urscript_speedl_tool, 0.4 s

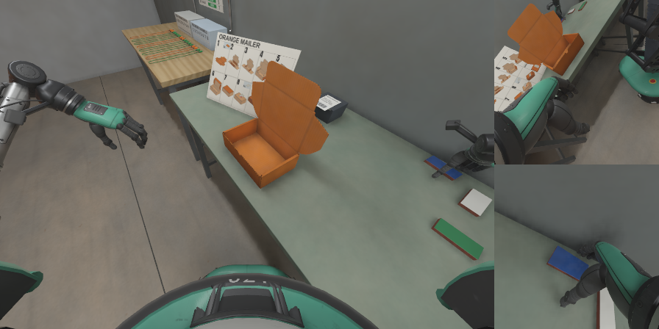R 720 481 348, 1 100 2, 91 -2 41, 96, tips 15 -12 123, 21 105 124, 4 106 125, -13 107 122, -28 104 102. L -371 366 358, 1 100 -1, -100 1 -9, 70, tips 14 -4 125, 21 -90 126, 4 -89 126, -13 -90 122, -27 -90 109. Base. Head 0 48. Camera 1339, 0 79 61, 100 0 0

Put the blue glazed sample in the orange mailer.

speedl(in_tool([0.000, 0.000, 0.011, 0.00, 0.00, 0.00]), a=5) # right
rq_move(0) # right
set_thumb([0.000, 0.000, 0.000]) # right
set_index([0.000, 0.000, 0.000]) # right
set_middle([0.000, 0.000, 0.000]) # right
set_ring([0.000, 0.000, 0.000]) # right
set_little([0.000, 0.000, 0.000]) # right
speedl(in_tool([0.000, 0.000, 0.000, 0.00, 0.00, 0.00]), a=5) # left
rq_move(68) # left
set_thumb([0.000, 0.000, 0.000]) # left
set_index([0.000, 0.000, 0.000]) # left
set_middle([0.000, 0.000, 0.000]) # left
set_ring([0.000, 0.000, 0.000]) # left
set_little([0.000, 0.000, 0.000]) # left
set_base([0.000, 0.000, 0.000])
set_head([0.00, 0.00])
